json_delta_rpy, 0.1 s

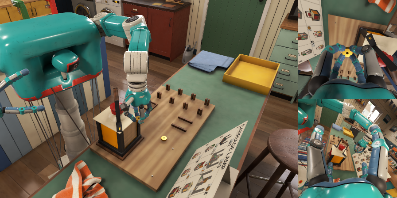R 416 -215 1273, -4 100 -7, 96 2 -26, 126, tips 0 -73 123, 72 0 123, 0 72 123, -72 0 123. L 581 57 1123, 4 -1 -100, -38 -93 -1, 18, tips 0 16 122, 16 0 123, 0 -16 123, -16 0 123. Camera 1014 -299 1628, -59 54 -60, 67 74 2

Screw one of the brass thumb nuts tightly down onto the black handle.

{"left": {"position": {"x": -3.4, "y": -3.8, "z": 3.8}, "rotation": {"roll": 0.3, "pitch": 0.0, "yaw": 8.4}, "grip": 0.03}}
